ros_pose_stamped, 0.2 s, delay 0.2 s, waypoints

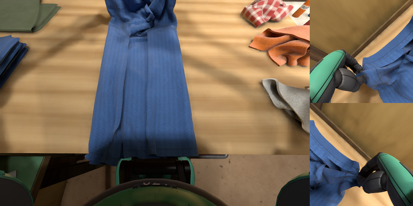R 697 -66 950, 10 1 -100, 98 15 10, 0, tips 18 48 121, 16 61 126, 4 52 123, -12 51 122, -27 53 109. L 700 155 946, 8 -1 -100, -98 16 -9, 0, tips 15 -43 122, 16 -58 126, 4 -57 125, -12 -50 121, -27 -52 109. Base. Head 0 46. Camera 225 0 1080, 40 0 -92, 0 -100 0
right_pose: {position: {x: 0.6968, y: -0.0663, z: 0.9500}, orientation: {x: 0.649, y: 0.759, z: 0.037, w: 0.033}}
right_gripper: {position: 0.0000}
right_thumb: {thumb_x: 0.0178, thumb_y: 0.0484, thumb_z: 0.1207}
right_index: {index_x: 0.0157, index_y: 0.0614, index_z: 0.1258}
right_middle: {middle_x: 0.0039, middle_y: 0.0521, middle_z: 0.1234}
right_ring: {ring_x: -0.0124, ring_y: 0.0509, ring_z: 0.1217}
right_little: {little_x: -0.0274, little_y: 0.0534, little_z: 0.1091}
left_pose: {position: {x: 0.6996, y: 0.1551, z: 0.9460}, orientation: {x: -0.646, y: 0.762, z: -0.032, w: 0.029}}
left_gripper: {position: 0.0000}
left_thumb: {thumb_x: 0.0150, thumb_y: -0.0428, thumb_z: 0.1222}
left_index: {index_x: 0.0160, index_y: -0.0581, index_z: 0.1258}
left_middle: {middle_x: 0.0038, middle_y: -0.0571, middle_z: 0.1255}
left_ring: {ring_x: -0.0123, ring_y: -0.0498, ring_z: 0.1213}
left_little: {little_x: -0.0274, little_y: -0.0517, little_z: 0.1094}
base: {forward: 0.0000, left: 0.0000, turn_left: 0.000}
head: {pan: 0.000, tilt: 0.798}

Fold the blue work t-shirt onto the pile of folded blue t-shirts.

right_pose: {position: {x: 0.6973, y: -0.0662, z: 0.9484}, orientation: {x: 0.649, y: 0.759, z: 0.037, w: 0.033}}
right_thumb: {thumb_x: 0.0192, thumb_y: 0.0707, thumb_z: 0.1076}
right_index: {index_x: 0.0200, index_y: 0.0395, index_z: 0.1169}
right_middle: {middle_x: 0.0047, middle_y: 0.0487, middle_z: 0.1214}
right_ring: {ring_x: -0.0125, ring_y: 0.0523, ring_z: 0.1217}
right_little: {little_x: -0.0274, little_y: 0.0543, little_z: 0.1091}
left_pose: {position: {x: 0.6998, y: 0.1550, z: 0.9441}, orientation: {x: -0.646, y: 0.762, z: -0.033, w: 0.027}}
left_thumb: {thumb_x: 0.0191, thumb_y: -0.0703, thumb_z: 0.1076}
left_index: {index_x: 0.0199, index_y: -0.0363, index_z: 0.1167}
left_middle: {middle_x: 0.0045, middle_y: -0.0470, middle_z: 0.1208}
left_ring: {ring_x: -0.0123, ring_y: -0.0502, ring_z: 0.1214}
base: {forward: 0.0000, left: -0.0001, turn_left: 0.000}
head: {pan: 0.000, tilt: 0.796}
